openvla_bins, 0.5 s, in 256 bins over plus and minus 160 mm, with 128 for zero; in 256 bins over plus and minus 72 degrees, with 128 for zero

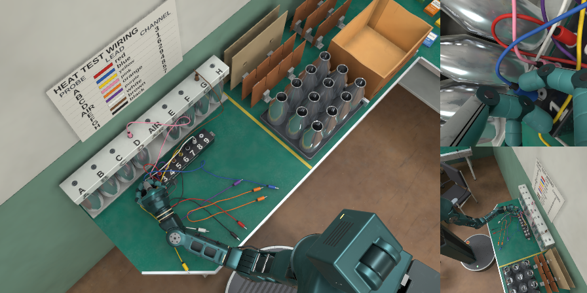R -273 122 1489, -52 -54 66, 19 68 71, 22, tips 0 30 106, 13 8 136, -11 6 136. Base. Camera 1505, 1 -39 -92

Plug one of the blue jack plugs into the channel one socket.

127 128 127 129 129 128 12 128 128 128 128 128 128 128 128 128 128 128 128
